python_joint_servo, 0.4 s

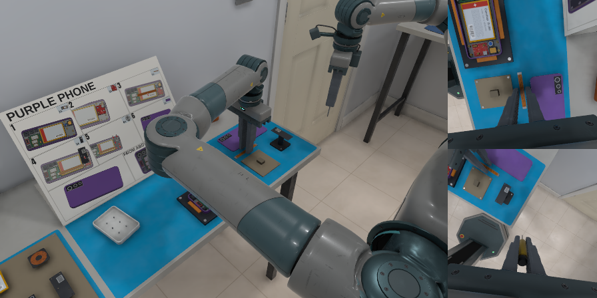R joints 122 57 -102 125 -67 93 -135, 460 -287 1000, 0 0 -100, 36 -93 0, 14. L joints 94 7 -90 87 -86 91 -11, 592 -66 869, 0 0 -100, 100 -2 0, 17. Torso joints 579. Base. Camera 83 537 1545, 53 -53 -66, -70 -71 0
right.servo_j([2.137, 0.991, -1.772, 2.174, -1.170, 1.628, -2.353])
right.gripper.move(0.014)
left.servo_j([1.640, 0.125, -1.570, 1.524, -1.506, 1.586, -0.192])
left.gripper.move(0.017)
torso.move(0.579)
base.move(0.000, 0.000, 0.000)

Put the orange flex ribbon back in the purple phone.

right.gripper.move(0.000)
left.servo_j([1.629, 0.128, -1.577, 1.533, -1.520, 1.572, -0.192])
